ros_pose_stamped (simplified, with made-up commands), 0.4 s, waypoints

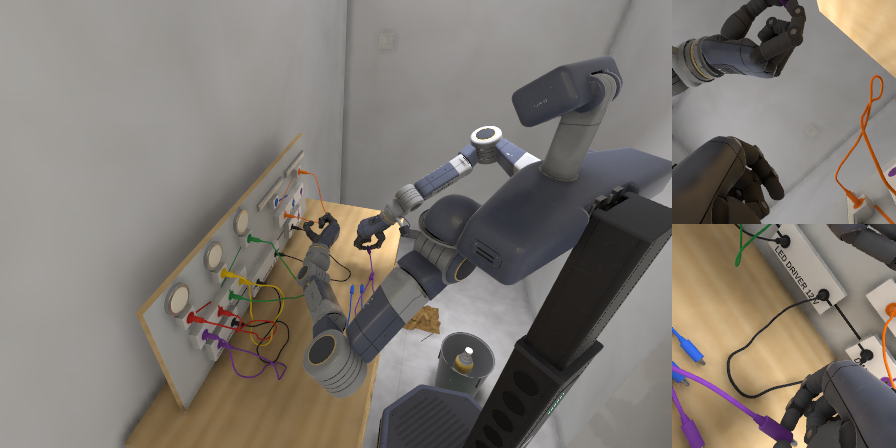R 470 80 83, 9 -7 -99, 50 87 -1, 1, tips 17 34 106, 19 57 107, 6 45 62, -10 43 56, -22 42 51. L 535 246 233, 98 -5 18, 5 100 0, 11, tips 17 -28 107, 18 -66 108, 6 -43 75, -10 -40 66, -22 -39 60. Base. Camera -244 698 878, 67 -45 -59, -55 -84 2
right_pose: {position: {x: 0.4695, y: 0.0801, z: 0.0825}, orientation: {x: 0.258, y: 0.964, z: -0.020, w: 0.053}}
right_gripper: {position: 0.0014}
right_thumb: {thumb_x: 0.0174, thumb_y: 0.0344, thumb_z: 0.1060}
right_index: {index_x: 0.0188, index_y: 0.0570, index_z: 0.1073}
right_middle: {middle_x: 0.0065, middle_y: 0.0448, middle_z: 0.0625}
right_ring: {ring_x: -0.0101, ring_y: 0.0432, ring_z: 0.0558}
right_little: {little_x: -0.0219, little_y: 0.0418, little_z: 0.0509}
left_pose: {position: {x: 0.5352, y: 0.2456, z: 0.2327}, orientation: {x: 0.018, y: 0.638, z: -0.021, w: 0.769}}
left_gripper: {position: 0.0113}
left_thumb: {thumb_x: 0.0169, thumb_y: -0.0282, thumb_z: 0.1070}
left_index: {index_x: 0.0176, index_y: -0.0655, index_z: 0.1081}
left_middle: {middle_x: 0.0062, middle_y: -0.0433, middle_z: 0.0745}
left_ring: {ring_x: -0.0099, ring_y: -0.0402, ring_z: 0.0663}
left_little: {little_x: -0.0217, little_y: -0.0391, little_z: 0.0599}
base: {forward: 0.0000, left: 0.0000, turn_left: 0.000}

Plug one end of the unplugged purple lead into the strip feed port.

right_pose: {position: {x: 0.5283, y: 0.1131, z: 0.1485}, orientation: {x: 0.124, y: 0.991, z: -0.006, w: 0.041}}
right_gripper: {position: 0.0000}
right_thumb: {thumb_x: 0.0186, thumb_y: 0.0425, thumb_z: 0.1019}
right_index: {index_x: 0.0198, index_y: 0.0489, index_z: 0.1023}
right_middle: {middle_x: 0.0065, middle_y: 0.0446, middle_z: 0.0632}
right_ring: {ring_x: -0.0102, ring_y: 0.0435, ring_z: 0.0556}
right_little: {little_x: -0.0213, little_y: 0.0413, little_z: 0.0513}
left_pose: {position: {x: 0.5348, y: 0.2398, z: 0.2312}, orientation: {x: 0.018, y: 0.638, z: -0.021, w: 0.769}}
left_gripper: {position: 0.0114}
left_thumb: {thumb_x: 0.0170, thumb_y: -0.0281, thumb_z: 0.1070}
left_index: {index_x: 0.0176, index_y: -0.0656, index_z: 0.1081}
left_middle: {middle_x: 0.0061, middle_y: -0.0433, middle_z: 0.0746}
left_ring: {ring_x: -0.0099, ring_y: -0.0402, ring_z: 0.0664}
left_little: {little_x: -0.0215, little_y: -0.0391, little_z: 0.0600}
base: {forward: 0.0001, left: 0.0001, turn_left: 0.000}
